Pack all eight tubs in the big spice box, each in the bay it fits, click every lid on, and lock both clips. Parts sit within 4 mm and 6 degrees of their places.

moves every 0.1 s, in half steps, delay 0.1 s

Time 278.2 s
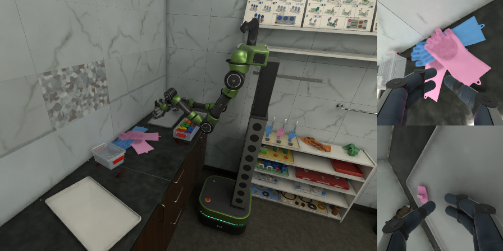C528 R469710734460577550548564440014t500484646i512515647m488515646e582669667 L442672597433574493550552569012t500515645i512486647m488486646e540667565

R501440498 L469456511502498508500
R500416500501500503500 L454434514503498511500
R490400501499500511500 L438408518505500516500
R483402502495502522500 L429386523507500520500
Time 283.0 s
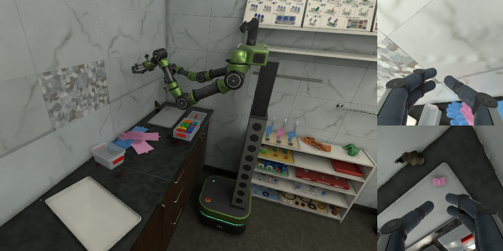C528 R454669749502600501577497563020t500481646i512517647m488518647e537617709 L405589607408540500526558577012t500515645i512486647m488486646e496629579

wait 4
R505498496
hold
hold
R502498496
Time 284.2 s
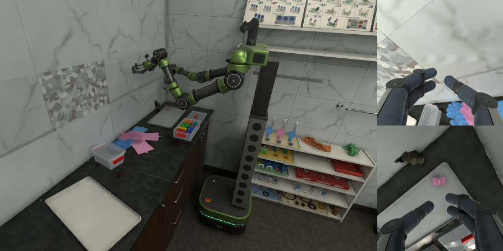C528 R454669749502600501577498563020t500481646i512517647m488518647e537617709 L405589607408540500526558577012t500515645i512486647m488486646e496629579

R504530497e496524503 L504532497e500532500
R504546497e496538503 L504546497e500546500
R504556497e496542503 L501556498e503554499
R504558497e497542501 L501560498e503556499
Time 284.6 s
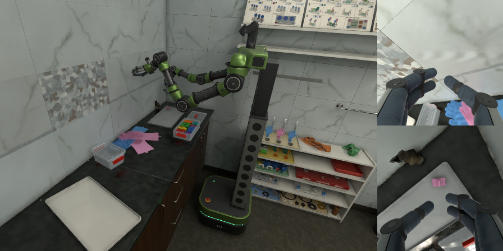C528 R454675749502600501577498563020t500481646i512517647m488518647e537621709 L405595607408540500526558577012t500515645i512486647m488486646e497634578

R505554496e497542501 L501556498e503554499
R504546497e495540502 L504548497e500548500
R504546497e495540502 L504546497e497548501
R504550497e495542502 L504550497e500552500
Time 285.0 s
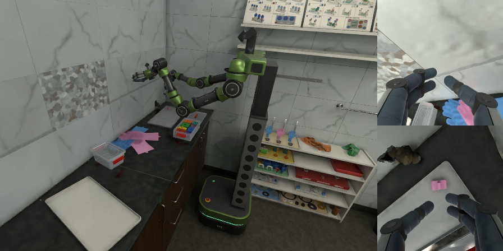C528 R454685749502600501577498563020t500481646i512517647m488518647e538630709 L405605607408540500526558577012t500515645i512486647m488486646e497644578

R502548496e495542502 L501550498e497550501
R502550496e496544500 L501552498e500552500
R502548496e496544500 L501550498e498550499
R505550496e497544501 L502550496e500552500
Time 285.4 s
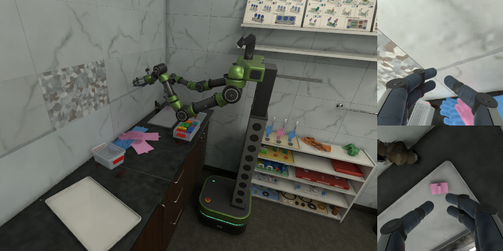C528 R454694749502600501577498563020t500481646i512517647m488518647e537639709 L405614607408540500526558577012t500515645i512486647m488486646e497653578

R504546497e497542501 L502548496e498548499
R504548497e496542503 L504550497e500550500
R504548497e496542503 L504550497e499550502
R504544497e496542503 L503544499e497546501
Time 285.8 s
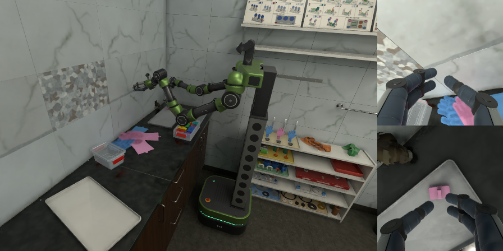C528 R454703749502600501577498563020t500481646i512517647m488518647e537648709 L405623607408540500526558577012t500515645i512486647m488486646e497661578

R504534497e496538503 L501534498e494538503
Re495522502
hold
hold
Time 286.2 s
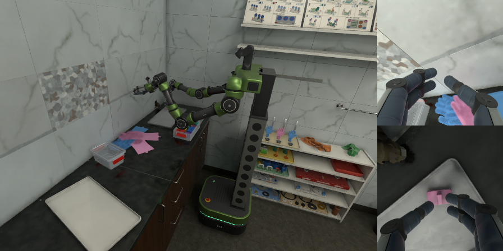C528 R454708749502600501577498564020t500481646i512517647m488518647e537656709 L405629607408540500525558577012t500515645i512486647m488486646e496669579

hold
hold
hold
hold
R502510496
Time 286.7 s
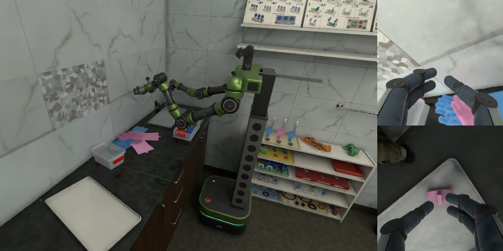C528 R454708749502600501577498563020t500481646i512517647m488518647e537656709 L405629607408540500526558577012t500515645i512486647m488486646e496669579

R502520496
R503526495
R502526496
R502518496
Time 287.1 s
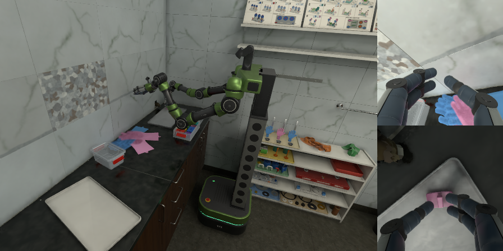C528 R454712749502600501577498563020t500481646i512517647m488518647e537656709 L405629607408540500526558577012t500515645i512486647m488486646e496669579

hold
hold
Rt500505500i500496500m500496500
Ri500495500m500495500
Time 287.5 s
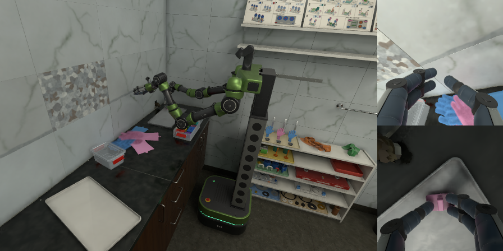C528 R454714749502600501577498563019t500481646i512517647m488518647e537656709 L405629607408540500526558577012t500515645i512486647m488486646e496669579

Rt500505500i500495500m500495500
Rt500506500i500495500m500495500
Rt500506500i500500499m500498500
Rt500506500m500500499
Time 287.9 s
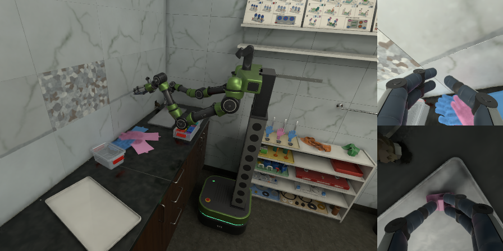C528 R454713749502600501577498563009t500487646i512513647m488513647e537656709 L405629607408540500526558577012t500515645i512486647m488486646e496669579

Rt500501499i500498499m500498499
Rt500504498i500494499m500494498
Rt500507496i500490497m500491497
Rt500510495i500490496m500490496
Ri500491497m500491497
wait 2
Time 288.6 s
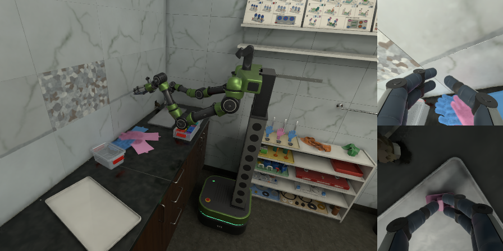C528 R454714749502600501577498563005t500490645i512512646m488512646e537656709 L405629607408540500526558577012t500515645i512486647m488486646e496669579

R504490497
R504480497
R504464497
R504452497
R504460497
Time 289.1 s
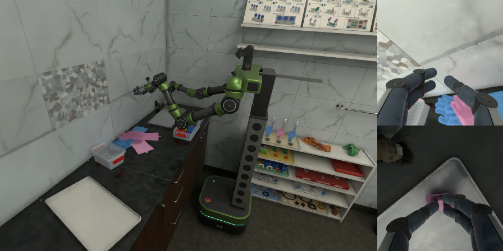C528 R454711749502600501577498563005t500490645i512512646m488512646e537656709 L405629607408540500526558577012t500515645i512486647m488486646e496669579

R504476497
R502490496
hold
hold
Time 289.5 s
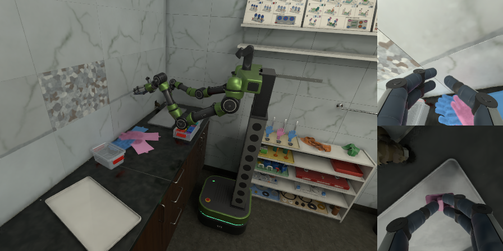C528 R454706749502600501577498563005t500490645i512512646m488512646e537656709 L405629607408540500526558577012t500515645i512486647m488486646e496669579

hold
hold
B499505500
B496514500
B493524499
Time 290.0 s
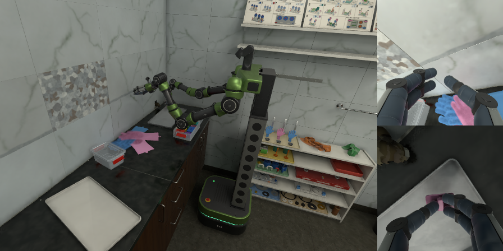C528 R454707749502600501577498563005t500490645i512512646m488512646e537656708 L405629607408540500525558577012t500515645i512486647m488486646e496669578

B491534499
B489543500
B486550499
B484556499
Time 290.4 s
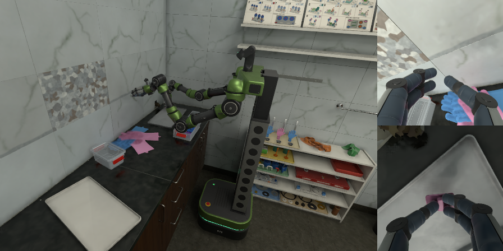C528 R453706735502600501577498563005t500490645i512512646m488512646e536656694 L404629593408540500526558577012t500515645i512486647m488486646e495669563

B484561499
B483564499
B482565499
B482565499
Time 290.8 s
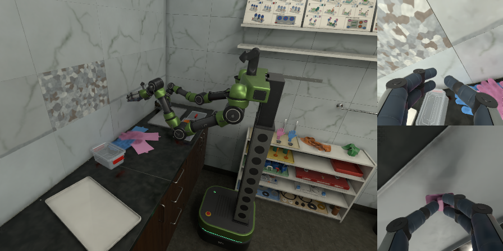C528 R452706708502600501578498563005t500490645i512512646m488512646e535656668 L403629567408540501526558577012t500515645i512486647m488486646e494669537

B483564499
B484561499
B485556499
B486550499
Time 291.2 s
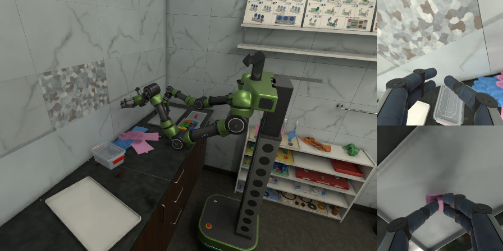C528 R451706680502600502578497563005t500490645i512512646m488512646e533656639 L401629538408540501526558577012t500515645i512486647m488486646e492669509

B488543499
B491535500
B493525500
B496515500
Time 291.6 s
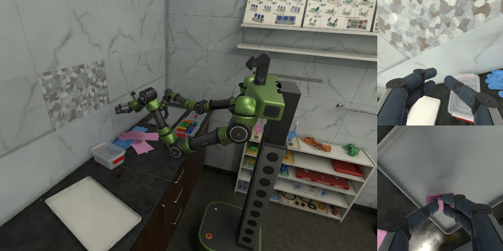C528 R450706660502600502578497563005t500490645i512512646m488512646e532656619 L399629518408540501526558577012t500515645i512486647m488486646e490669489

hold
hold
hold
hold
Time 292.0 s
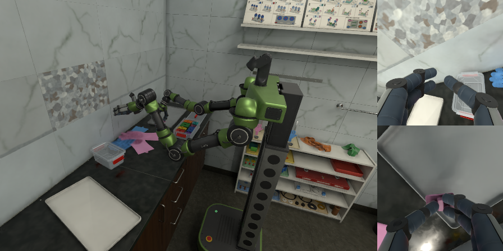C528 R449706656502600502578497563005t500490645i512512646m488512646e532656616 L399629515408540501526558577012t500515645i512486647m488486646e490669486

hold
hold
hold
hold
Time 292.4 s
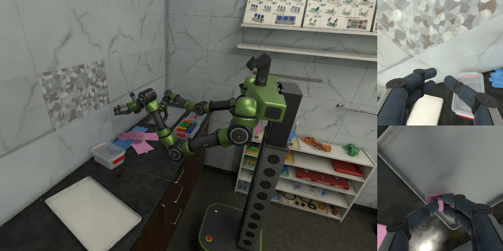C528 R449706657502600501578498563005t500490645i512512646m488512646e532656616 L399629515408540501526558577012t500515645i512486647m488486646e490669486

hold
hold
hold
hold
